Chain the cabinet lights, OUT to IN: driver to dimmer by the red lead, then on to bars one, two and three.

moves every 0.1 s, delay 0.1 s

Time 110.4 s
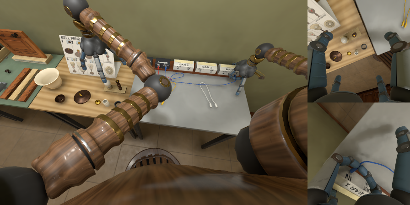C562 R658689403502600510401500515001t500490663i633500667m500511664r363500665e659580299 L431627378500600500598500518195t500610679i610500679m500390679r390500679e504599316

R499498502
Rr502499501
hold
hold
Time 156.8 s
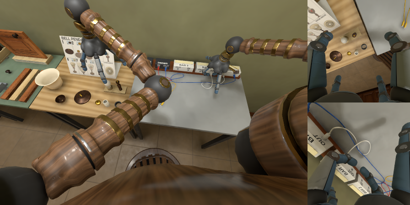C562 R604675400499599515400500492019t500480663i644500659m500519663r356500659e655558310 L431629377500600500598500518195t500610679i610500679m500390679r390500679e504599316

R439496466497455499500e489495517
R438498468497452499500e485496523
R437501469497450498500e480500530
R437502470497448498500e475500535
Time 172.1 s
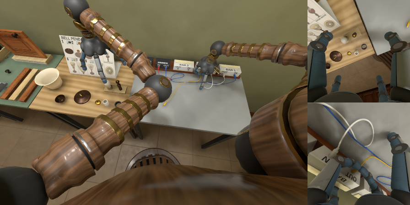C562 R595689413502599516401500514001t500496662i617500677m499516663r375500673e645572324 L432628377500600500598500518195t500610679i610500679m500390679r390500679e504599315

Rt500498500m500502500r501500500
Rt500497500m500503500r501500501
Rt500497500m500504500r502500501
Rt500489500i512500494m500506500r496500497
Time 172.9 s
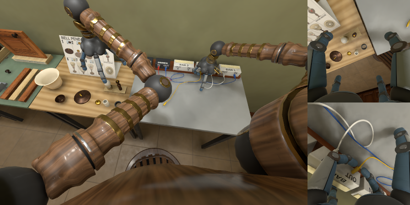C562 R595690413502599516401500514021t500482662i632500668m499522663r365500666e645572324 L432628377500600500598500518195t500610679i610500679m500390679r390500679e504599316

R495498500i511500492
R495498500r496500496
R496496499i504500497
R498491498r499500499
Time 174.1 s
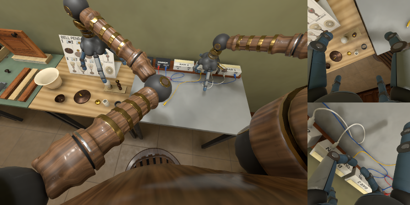C562 R588674404500599515400500499019t500481663i646500657m499520663r355500659e648561320 L432627377500600500598500518195t500610679i610500679m500390679r390500679e504599316

R456492460497459499500e496491505
R454496461497455499500e491495511
R454500464497454499500e488496516
R455502465497453498500e483497521
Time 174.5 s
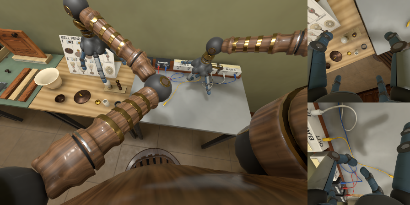C562 R572671390494599511415501447019t500481663i646500657m499520663r355500659e647556321 L432627377500600500598500518195t500610679i610500679m500390679r390500679e504598316

R456503466497453497500e479498525
R456505466498453497500e477500526
R457504468499453498500e474500527
R456507466499454497500e470501530
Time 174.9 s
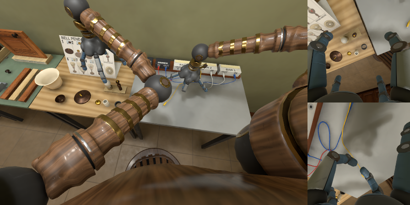C562 R551674373494600502480501402019t500481663i646500657m499520663r355500659e639554330 L432628377500600500598500518195t500610679i610500679m500390679r390500679e504599316

R454508465500454497500e465504532
R453510465500455498500e459505533
R453513466500458498500
R458514469501465498500
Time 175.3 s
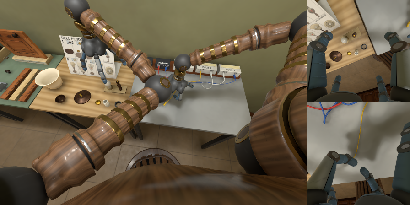C562 R531679359498600499548500412019t500481663i646500657m499520663r355500659e624555344 L432628377500600500598500518195t500610679i610500679m500390679r390500679e505599316

R466514473501473499500
R476513481501482500500
R486511489500490500500
R494507495500495500500
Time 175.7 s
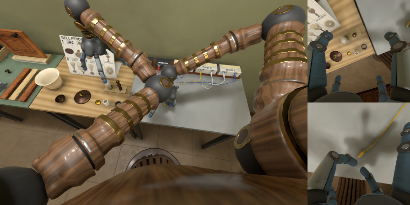C562 R519685349500600500577500436019t500481663i646500658m499520663r355500659e608560354 L432628377500600500598500518195t500610679i610500679m500390679r390500679e505599315

hold
R499500498
hold
R499499499
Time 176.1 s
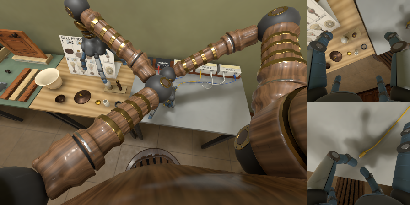C562 R518686348500600500578500438019t500481663i646500657m499520663r355500659e606562355 L432628377500600500598500518195t500610679i610500679m500390679r390500679e505599315

hold
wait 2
R503502504
R507505509
R511511513499499501500
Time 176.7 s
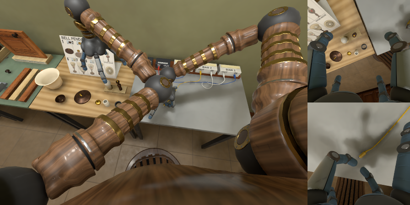C562 R518687349500600500578500438019t500481663i646500657m499520663r355500659e607562355 L432628377500600500598500518195t500610679i610500679m500390679r390500679e505599315

R513515514498499502500
R510518512498499502500
R506519507
R502517503
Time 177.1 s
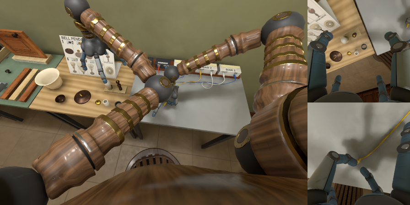C562 R523693355498600497579500439019t500481663i646500657m499520663r355500659e611565353 L432628377500600500598500518195t500610679i610500679m500390679r390500679e505599315

R500513501
R500508499
R500505498
hold
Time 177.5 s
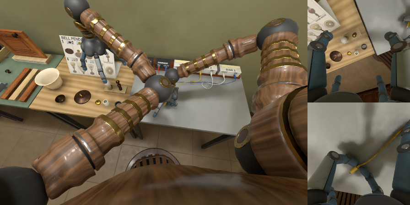C562 R524699356498600497579500439019t500481663i646500657m499520663r355500659e611569352 L432628377500600500598500518195t500610679i610500679m500390679r390500679e505599315

hold
hold
Rt500503500m501497500
Rt500505500m501495500
hold
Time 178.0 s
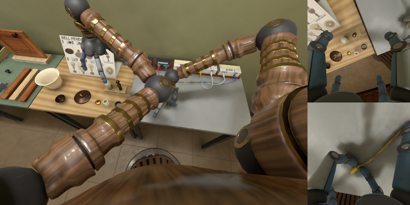C562 R524700356498600498579500439018t500482663i647500657m500519663r355500659e610570353 L432628377500600500598500518195t500610679i610500679m500390679r390500679e505599316

Rt500505500m500495500
Rt500505500m500495500
Rt500505500m500495500
Rt500505500m500495500
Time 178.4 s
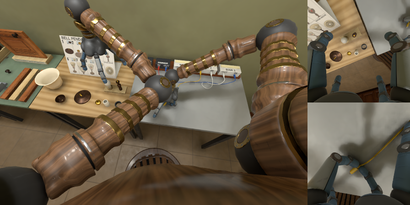C562 R524700356498600498579500439007t500487663i647500657m500514663r355500659e610570353 L432628377500600500598500518195t500610679i610500679m500390679r390500679e505599316

R499500499t500501499m500498499r499500499
Rt500504497i497500503m500494496r501500501
Rt500506495i492500507m500491493r506500505
Ri490500508m500491494r509500507
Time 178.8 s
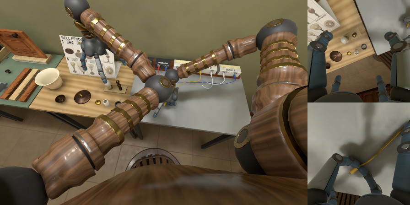C562 R524700356498600498579500439002t500490663i647500657m500512663r356500659e610570353 L432628377500600500598500518195t500610679i610500679m500390679r390500679e505599316

Rr509500507
Rr508500506
Rr508500505
Rr508500505
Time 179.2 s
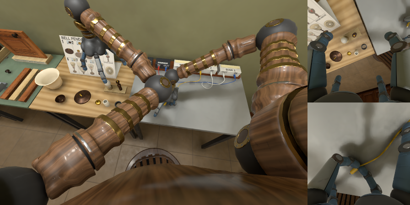C562 R524700357498600499579501439001t500491663i644500659m500511663r365500666e610569353 L432628377500600500598500518195t500610679i610500679m500390679r390500679e505599315

Rr508500505
Rr508500505
R499499498e499497501
R499496498r508500505
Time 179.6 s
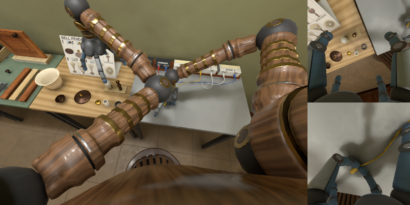C562 R524700357498600498579501439001t500491663i644500659m500511663r368500669e610569353 L432628377500600500598500518195t500610679i610500679m500390679r390500679e505599316

R499492498i492500506r508500505
R499489499i492500506r507500504
R499486499i492500506
R500484499i492500505r503500501
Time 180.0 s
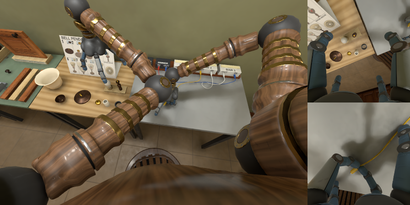C562 R524697356498600498579501439001t500491663i637500665m500511663r377500674e611566353 L432628377500600500598500518195t500610679i610500679m500390679r390500679e505599315

R499485499i492500505r503500501
R499488499i492500505
R499492499i492500505r504500501
Ri491500505
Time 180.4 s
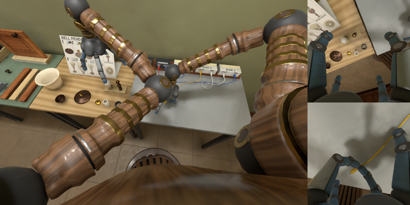C562 R524691356497600498579501439001t500491663i628500671m500511663r381500676e612562352 L432628377500600500598500518195t500610679i610500679m500390679r390500679e505599316

Ri492500504
hold
Ri495500502
hold
